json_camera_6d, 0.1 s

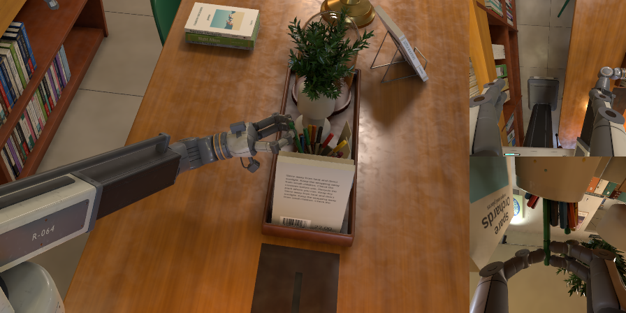R 129 -57 1261, 94 -21 -26, 10 -56 82, 4, tips 0 -12 129, 12 10 130, -12 9 131. L -420 -302 1137, -1 66 75, 99 13 -10, 126, tips 0 75 145, 12 -74 147, -12 -74 147. Camera 1101, 1 -66 -75
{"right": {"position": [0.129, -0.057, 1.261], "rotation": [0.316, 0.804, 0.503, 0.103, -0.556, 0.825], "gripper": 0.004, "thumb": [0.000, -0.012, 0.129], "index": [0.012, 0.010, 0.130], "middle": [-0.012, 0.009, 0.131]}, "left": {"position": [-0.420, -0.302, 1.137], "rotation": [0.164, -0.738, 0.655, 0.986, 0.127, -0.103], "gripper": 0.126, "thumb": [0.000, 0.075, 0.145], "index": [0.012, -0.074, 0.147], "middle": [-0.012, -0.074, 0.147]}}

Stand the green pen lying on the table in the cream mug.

{"right": {"position": [0.131, -0.054, 1.265], "rotation": [0.308, 0.806, 0.506, 0.101, -0.556, 0.825], "gripper": 0.000, "thumb": [0.000, -0.009, 0.128], "index": [0.012, 0.008, 0.129], "middle": [-0.012, 0.007, 0.130]}, "left": {"position": [-0.420, -0.302, 1.137], "rotation": [0.164, -0.739, 0.654, 0.986, 0.127, -0.103], "gripper": 0.126, "thumb": [0.000, 0.075, 0.145], "index": [0.012, -0.074, 0.147], "middle": [-0.012, -0.074, 0.147]}}
